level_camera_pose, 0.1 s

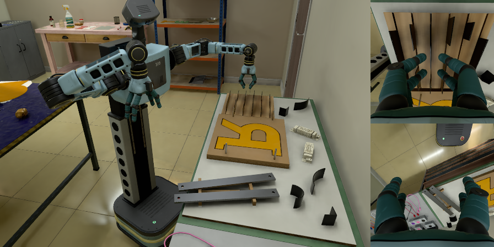R -171 468 916, 0 100 0, 62 0 78, 112, tips 19 -66 131, 19 66 131, -19 66 131, -19 -66 131. L 360 657 1577, 0 100 0, 97 0 -25, 22, tips 19 19 131, 19 -19 131, -19 -19 131, -19 19 131. Base. Camera 794, -2 50 86, 100 3 0
R457617479500600500562500578112t500500500i500500500m500500500r500500500 L590664644500600500597500475022t500500500i500500500m500500500r500500500 B500500500

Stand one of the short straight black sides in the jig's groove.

L591665645
